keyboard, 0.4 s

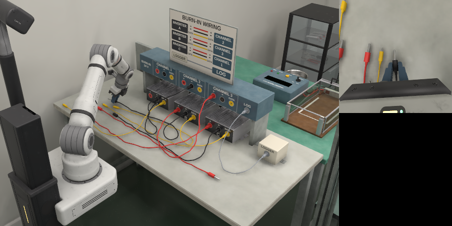R -319 1141 1973, -36 90 23, 55 0 84, 14. Camera 1173, 0 53 85, 100 1 0

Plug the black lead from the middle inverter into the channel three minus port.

> d44 r61 s39 e9 x14
